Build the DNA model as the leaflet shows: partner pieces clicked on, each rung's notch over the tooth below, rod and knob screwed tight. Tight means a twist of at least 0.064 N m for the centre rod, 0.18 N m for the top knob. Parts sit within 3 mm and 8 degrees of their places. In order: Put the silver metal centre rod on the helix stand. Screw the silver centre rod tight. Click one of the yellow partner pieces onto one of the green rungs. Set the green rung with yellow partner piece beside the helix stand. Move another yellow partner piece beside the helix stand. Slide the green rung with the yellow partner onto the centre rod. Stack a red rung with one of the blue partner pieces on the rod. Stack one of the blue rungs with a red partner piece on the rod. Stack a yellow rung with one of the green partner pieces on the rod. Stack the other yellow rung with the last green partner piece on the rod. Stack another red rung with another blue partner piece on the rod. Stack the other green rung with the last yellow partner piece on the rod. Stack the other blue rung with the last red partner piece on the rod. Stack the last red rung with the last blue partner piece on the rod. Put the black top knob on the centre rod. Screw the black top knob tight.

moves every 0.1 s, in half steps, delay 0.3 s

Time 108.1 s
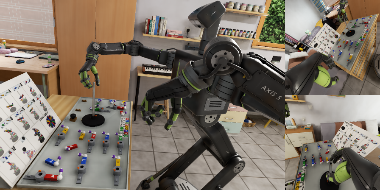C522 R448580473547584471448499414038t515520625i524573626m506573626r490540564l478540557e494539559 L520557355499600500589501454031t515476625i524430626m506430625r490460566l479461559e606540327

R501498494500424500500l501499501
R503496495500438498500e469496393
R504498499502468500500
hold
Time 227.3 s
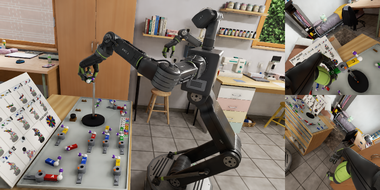C522 R565558635501600500405501470032t515523624i524570626m506570625r490540566l479539560e655541647 L445567460498599510600501506011t515467624i523442625m506441625r490457556l478458551e528541411

L501498502
hold
L501498502
hold
L502498500
hold
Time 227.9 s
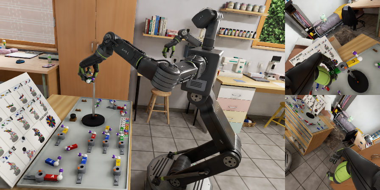C522 R565558635501600500405501470032t515523624i524570626m506570625r490540566l479539560e655541647 L445567461498599510600501505011t515467624i523442625m506441625r490457556l478458551e528541411

L507498504498498500500
L518498511496496499500
L521500514498496501500
L515504508
L507510504500498500500
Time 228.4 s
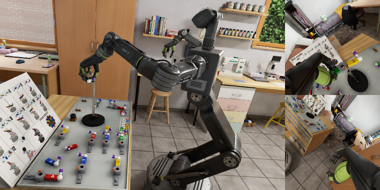C522 R565558635501600500405501470032t515523624i524570626m506570625r490540566l479539560e655541647 L446568461499600509600501506011t515467624i523442625m506441625r490457556l478458551e528541411

L504514501
L502518500498500500500
L500522500
L500532500498500500500
